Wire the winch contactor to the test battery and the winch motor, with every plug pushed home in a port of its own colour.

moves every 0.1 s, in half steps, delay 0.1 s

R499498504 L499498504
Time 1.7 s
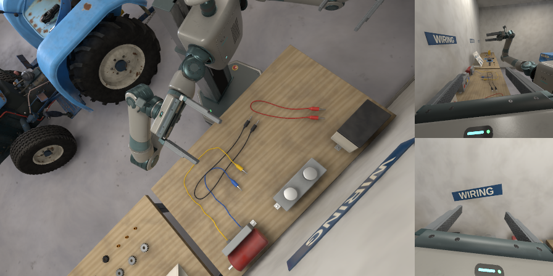C570 R459667287581507442443532424128e373733293 L563699396434507425425490565128e584769479

R499494504 L499496504
R499486504e500490500 L499488504e500490498
R499474504e502478500 L499474504e500478498
R499460504e502464498 L498460502e500462498
R499448504e498450500 L498448502e500450498
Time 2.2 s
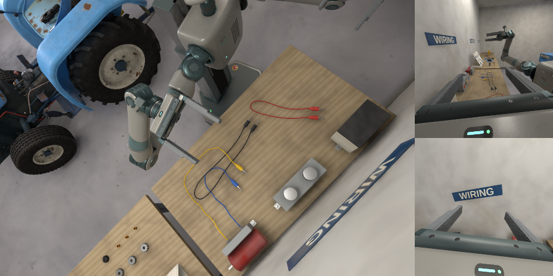C570 R459665287581507442443532424128e372731293 L563697396434507425425490565128e584768479

R499436504e489436506 L498436502e502440498
R499430504e483430511 L499432504e502436498
R499434504e487434508 L499436504e502438498
R499438504e494440503 L499440504e500442498
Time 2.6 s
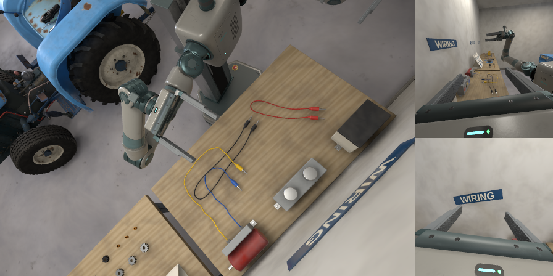C570 R459655287581507442443532424128e370719294 L563687396434507425425490565128e585756478

R500442502e502446500 L501442504e500444498
R500444502e506450497 L500444502e500446500
R499444504e502448500 L501444504e500446500
R499444504e502448498 L499446504e500448500
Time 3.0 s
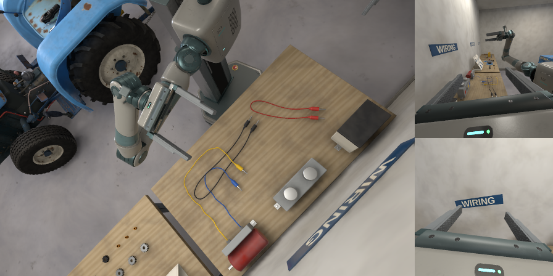C570 R459646287581507442443532424128e370710294 L563678396434507425425490565128e585747478

R499442504e500446500 L499444504e500446498
R499446504e504450497 L499446504e500448498
R499448504e506452497 L499448504e500450498
R499448504e502450500 L498448502e500450498
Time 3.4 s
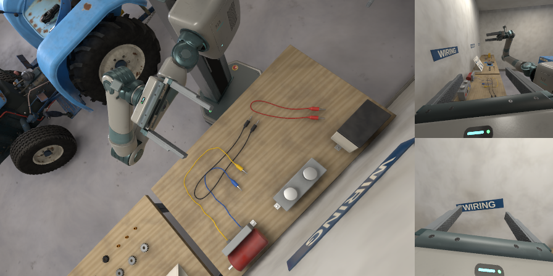C570 R459637287581507442443532424128e370701294 L563669396434507425425490565128e585738478

R499448504e504452497 L499450504e500452500
R499448504e502452500 L499448504e500452500
R499448504e502454500 L499450504e500452500
R499452504e502454498 L499452504e500454498
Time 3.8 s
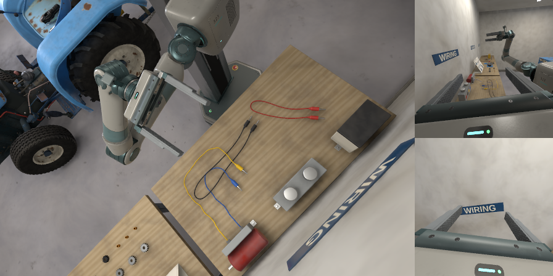C570 R459629287581507442443532424128e370693294 L563661396434507425425490565128e585730478

R499452504e502456498 L499454504e498454498
R499450504e504454497 L499450504e498452498
R499450504e513456492 L499452504e498452500
R499458504e522464488 L499458504e496458501
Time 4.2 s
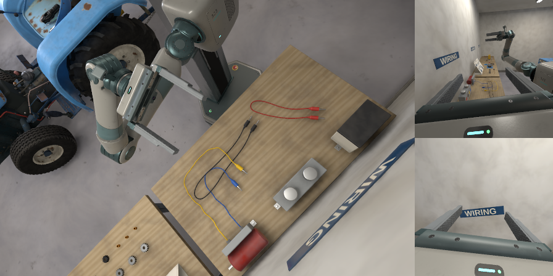C570 R459621287581507442443532424128e371686294 L563653396434507425425490565128e585723478

R499470504e519476489 L499472504e498470500
hold
hold
hold
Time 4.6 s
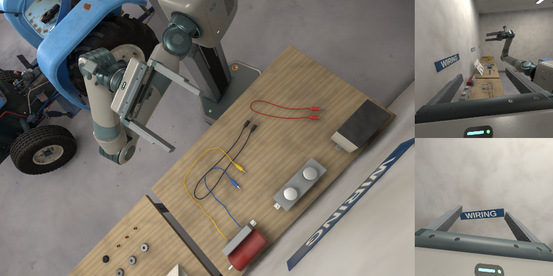C570 R459617287581507442443532424128e373683292 L563649396434507425425490565128e584719479

hold
L499496504
hold
hold
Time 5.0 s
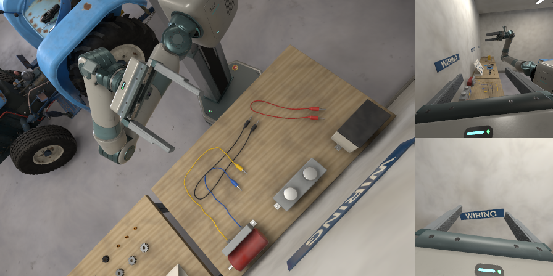C570 R459617287581507442443532424128e373683293 L563649396434507425425490565128e584719479

B494501497
B481505490
B465509483
B453512477
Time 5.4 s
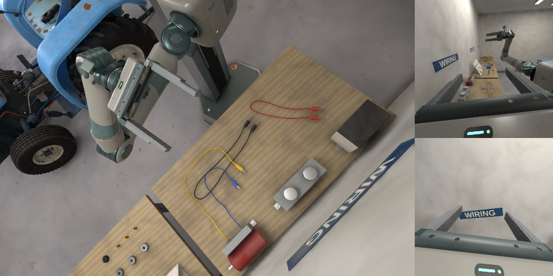C570 R451618290580508440441532426128e363683300 L558650396432507427426489567128e580719480

B446513474
B446514473
B452513476
B463510481
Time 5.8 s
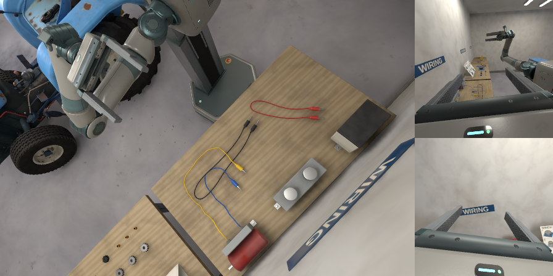C570 R419616309575507434436532430128e336683322 L534648407427507432432491572128e565719486

B477506488
hold
hold
R506500497
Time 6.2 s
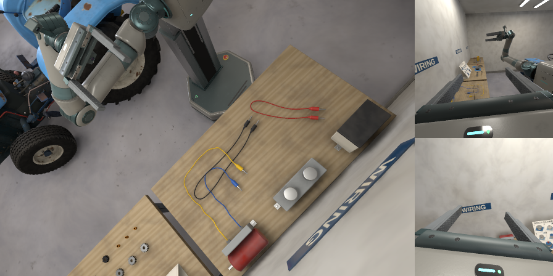C570 R414617313574507433434532432128e329683329 L531649408426507433433490574128e562719487

hold
hold
hold
hold
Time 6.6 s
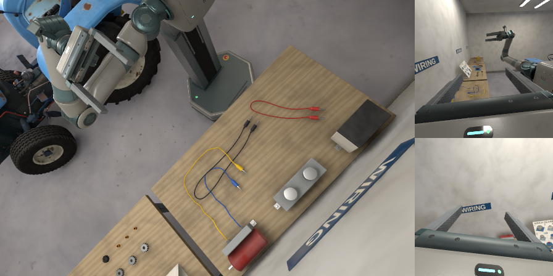C570 R414617313574507433434532432128e329683329 L531649408426507434433490574128e562719487

hold
hold
hold
hold
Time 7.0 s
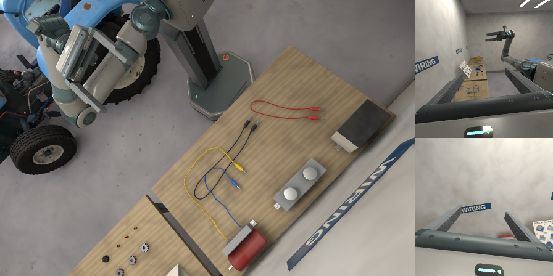C570 R414617312574507433434532432128e329683329 L531649407426507434433490574128e562719487

hold
R505520503500500502493
R514546498501498506484
R527584490504498512500
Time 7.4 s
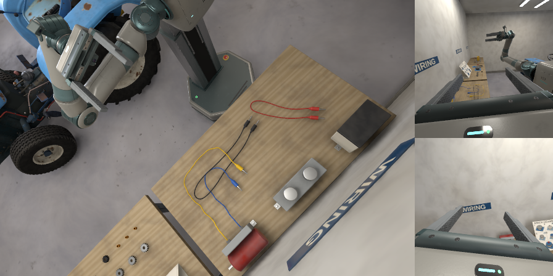C570 R414618313574508433434532432112e330683328 L531649408426507434433490574128e562719487

R536610484504496516491
R540628484507496517500 L500500502
R540636486507496517491
R538638486507498519500
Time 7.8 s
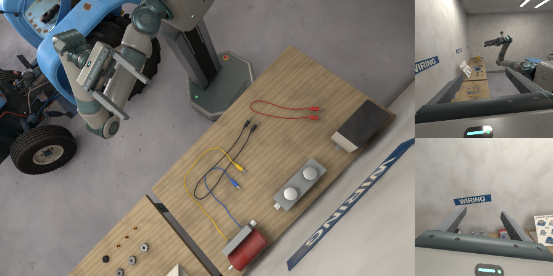C570 R420636309574515435434529431094e345697320 L531649407426507434433490574128e562719487

R538638486507498519491
R538638486507498519500
R538636486507496519490e534614525
R538634486507496519500e490604540
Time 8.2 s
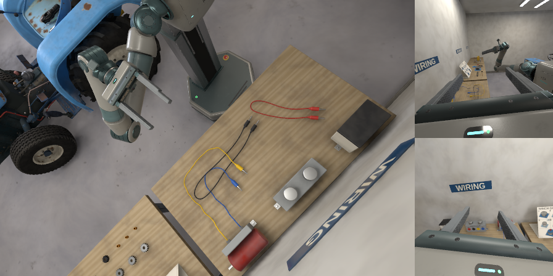C570 R427659306574524437432524431075e358716319 L531649408426507434433490574128e562719487

R536632486507496519491e450590554
R536632486505498519500e425576562
R536634486505498517491e439572562
R538638486505496519500e465578558
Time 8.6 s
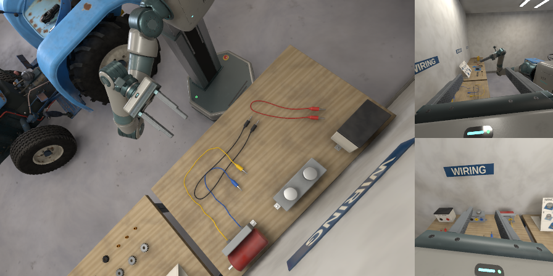C570 R433680303572534439431520430057e354732327 L531649408426507434433490574128e562719487

R540638484507496517491
R540638484507496519500
R540638484507496519491
R538638484505496519500
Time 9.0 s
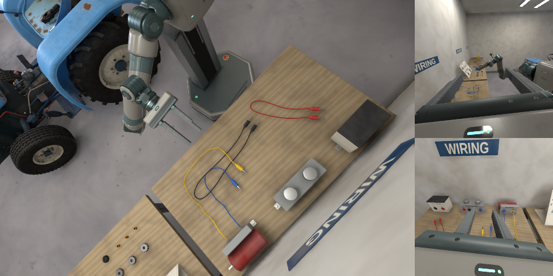C570 R440706300569545443431515429039e350748338 L531649408426507434433490574128e562719487

R538638484505496517491
R538638484505496517500
R538638484505496517500
R538638484505496519500
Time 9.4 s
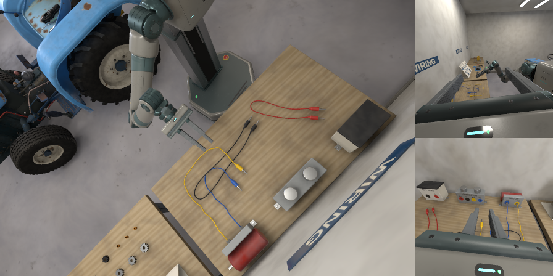C570 R447729296565553446432510428030e350758347 L531649408426507434433490574128e562719487

R538638484505496519500
R538638484505496519500
R538636484505496517500
R536634482505496517500
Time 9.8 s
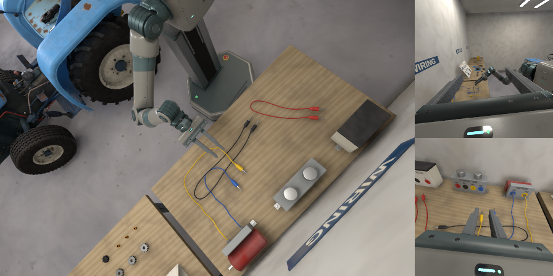C570 R453751293560561449432505426030e352764352 L531649408426507433433490574128e562719487

R534632483505496517500
R532618483504498516500
R528600485504498514500
R521574491
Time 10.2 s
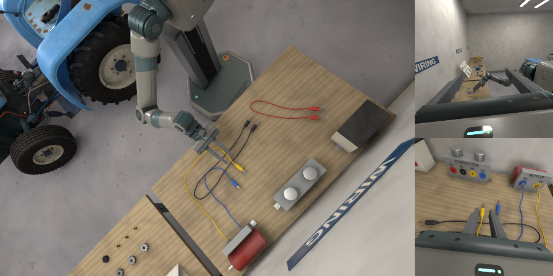C570 R459772290555568452434501425030e355768355 L531649408426507433433490574128e562719487

R513550494
R508528497
hold
hold
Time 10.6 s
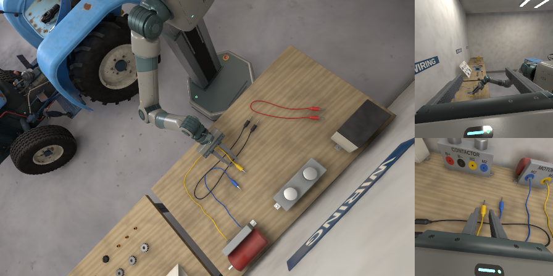C570 R461778289554569452434500425030e357770357 L531649408426507434433490574128e562719487

hold
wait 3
R499494504
hold
R499494504
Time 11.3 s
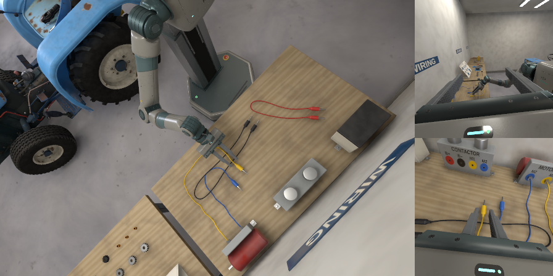C570 R461778289554569452434500425030e357770357 L531649408426507434433490574128e562719487

hold
R498496502
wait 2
R507506493
R516514485
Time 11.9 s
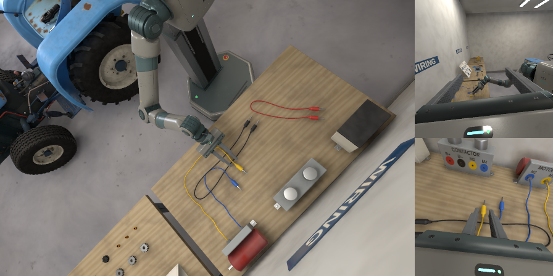C570 R461778289554569452434500425030e357770356 L531649408426507434433490574128e562719487

R525528478500498502500
R527538478
R521542480
R518540485
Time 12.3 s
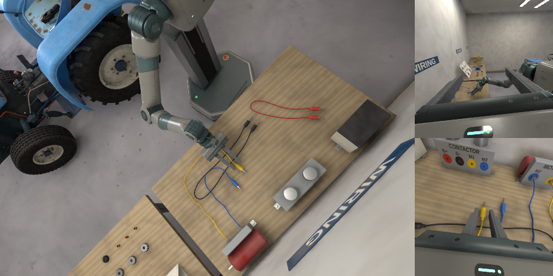C570 R464783285554570453434500425030e360770356 L531649408426507433433490574128e562719487

R513530490
R507522495
R504512499
hold
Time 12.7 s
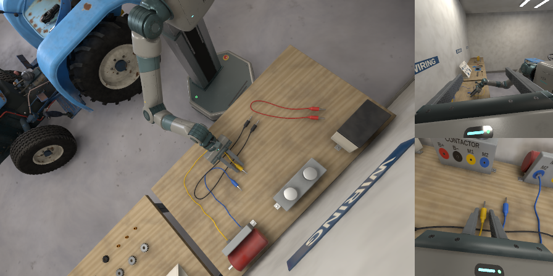C570 R467789283554570453434500425030e362772357 L531649408426507434433490574128e562719487

hold
hold
R498498502500500500470
hold
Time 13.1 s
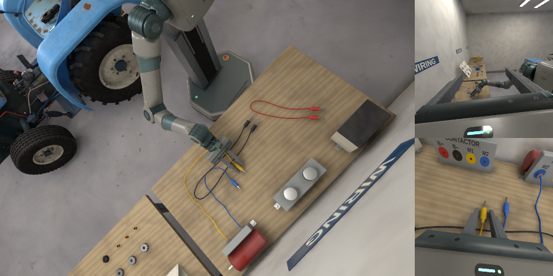C570 R467789283554570453434500424027e362772357 L531649408426507434433490574128e562719487

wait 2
R500494502
R502476502
R512454500
R542436499500504498500
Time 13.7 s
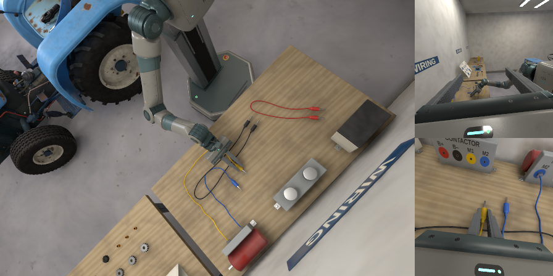C570 R467788283554570453434500425016e363771356 L531649408426507434433490574128e562719487

R579432498
R611442495500508500500
R628458490500508500500
R633478485500508500500
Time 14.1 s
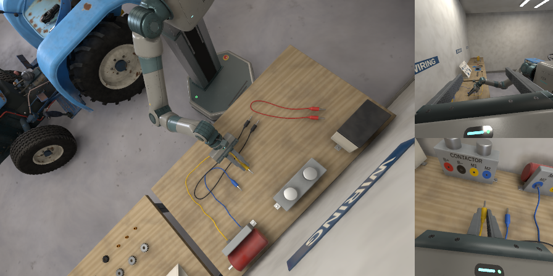C570 R479778282553570452432500426016e380770349 L531649408426507433433490574128e562719487

R628492480500508498500
R611502475500506498500
R591510472500506498500
R565512474
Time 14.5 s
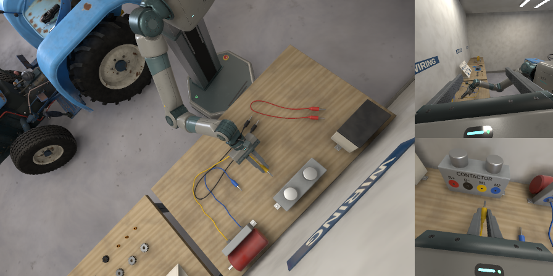C570 R500777278551570450429500429016e399768347 L531649408426507434433490574128e562719487

R541512479
R520506487e519490491
hold
hold
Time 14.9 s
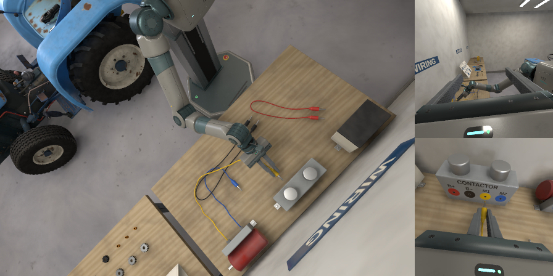C570 R507779275550570449428501430016e404766346 L531649408426507434433490574128e562719487

hold
hold
R505498495498500500500
R514498488
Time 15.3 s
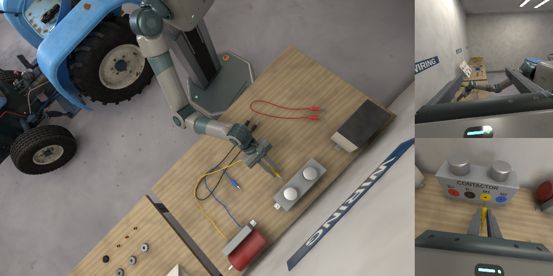C570 R507779274550570449428501430016e404766346 L531649408426507433433490574128e562719487

R520498483
R523498480e521476480
R525498476e516468471
R524496474
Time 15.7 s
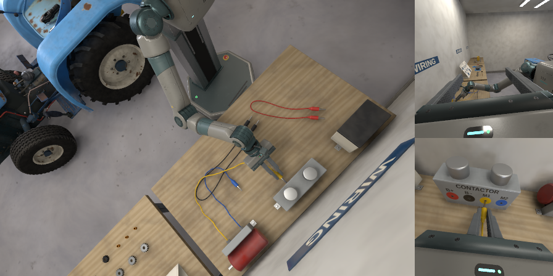C570 R511779271550570448428500430016e407763343 L531649408426507434433490574128e562719487

R526498472
R528496471
R533496466e531470481
R537496464e525464476
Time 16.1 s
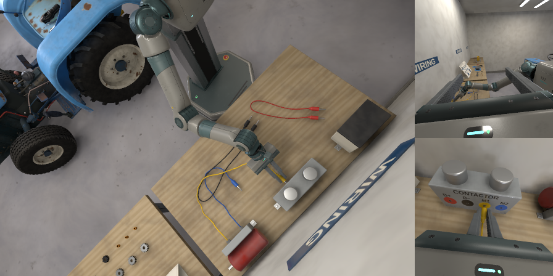C570 R513779268549571450428500430016e410759340 L530649409426507434433490574128e562719487

R531498467495500497500e517470477
R519498479
R508498489
R498498498
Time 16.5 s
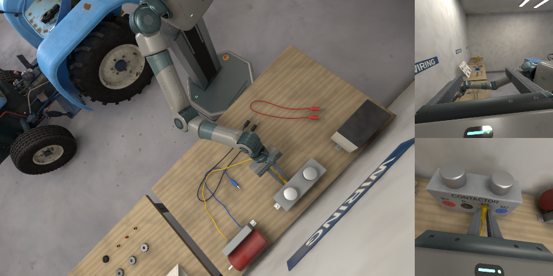C570 R515779267548572450428500430016e411755337 L530649409426507434433490574128e562719487

R496498503
hold
hold
hold
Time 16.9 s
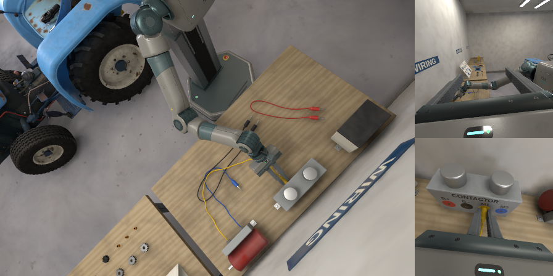C570 R515779267549571449428499430016e409756337 L531649408426507433433490574128e562719487

hold
hold
hold
R498498502500500500514
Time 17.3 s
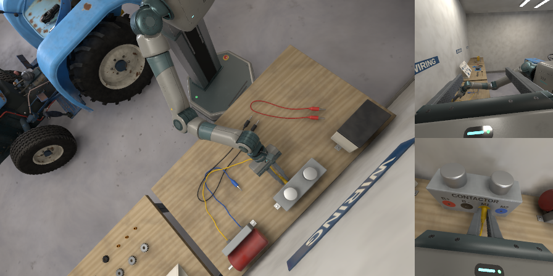C570 R515779267549570449428499430016e408757337 L531649408426507433433490574128e562719487

hold
hold
R498498502
R496494503
R489478508
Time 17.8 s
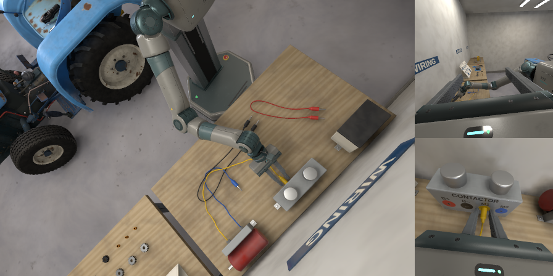C570 R515779267549571449428499430030e408757337 L531649408426507434433490574128e562719487

R476460516
R449444524
R419436529
R391444525498500500500
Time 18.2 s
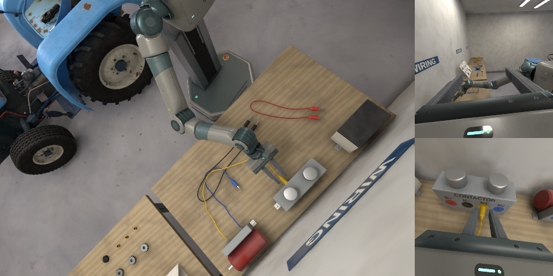C570 R508772270549570449428499430030e402756336 L531649408426507434433490574128e562719487

R374458520
R364478513
R364492509500500498500e370500508
R363504507e367498517
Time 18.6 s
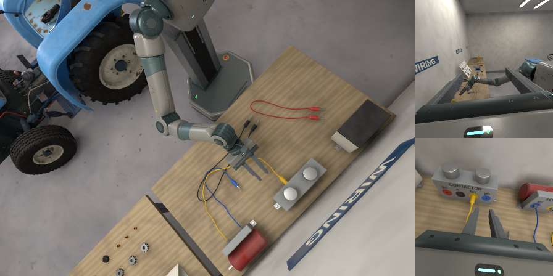C570 R488767272549570448428499430030e382756335 L531649408426507434433490574128e562719487

R363512503
R366522499
R374530495498502500500
R394540494
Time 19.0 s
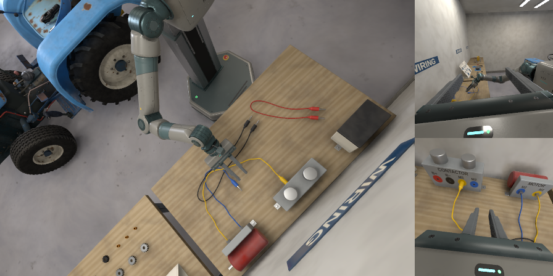C570 R466771272550569448428500431030e360755339 L531649408426507434433490574128e562719487

R418544491
R448540492500500500500
R474532492
R489520496
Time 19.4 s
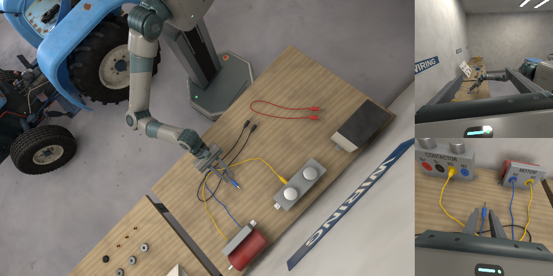C570 R456778270550569448428500431030e349754344 L531649408426507433433490574128e562719487

hold
hold
hold
hold
hold
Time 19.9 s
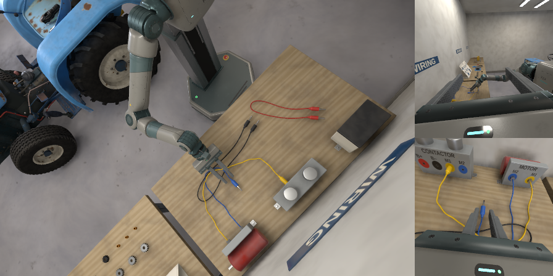C570 R455779270550569448428500431030e349754344 L531649408426507434433490574128e562719487

R511512494
R522528484500500498500
R529542477
R527546476
R519540481
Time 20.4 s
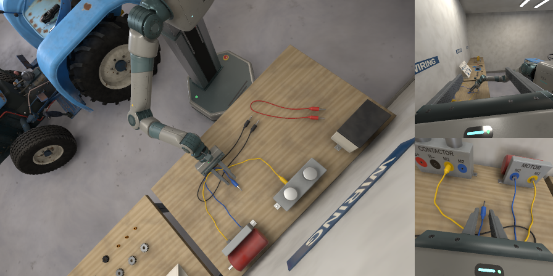C570 R458784267550569448428500431030e353757344 L531649408426507433433490574128e562719487

R512528488
R507514495
hold
hold
